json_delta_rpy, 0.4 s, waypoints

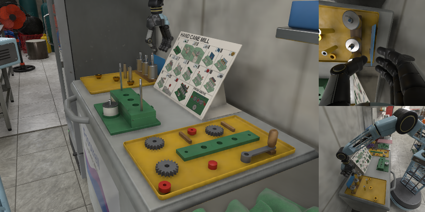R 850 -383 1026, 5 -6 -100, 70 -71 8, 23, tips 0 -24 176, 30 22 178, 0 22 178, -30 22 178. Base. Camera -493 -784 1286, 88 26 -39, 29 -96 0

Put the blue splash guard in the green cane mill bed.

{"arm": {"position": {"x": -0.5, "y": -10.3, "z": -54.7}, "rotation": {"roll": 0.1, "pitch": -0.6, "yaw": -1.9}, "thumb": {"thumb_x": 0.0, "thumb_y": 0.0, "thumb_z": 0.1}, "index": {"index_x": 0.0, "index_y": 0.4, "index_z": 0.1}, "middle": {"middle_x": 0.0, "middle_y": 0.4, "middle_z": 0.1}, "ring": {"ring_x": 0.0, "ring_y": 0.4, "ring_z": 0.1}}, "base": {"forward": 0.1, "left": 0.0, "turn_left": 0.0}}
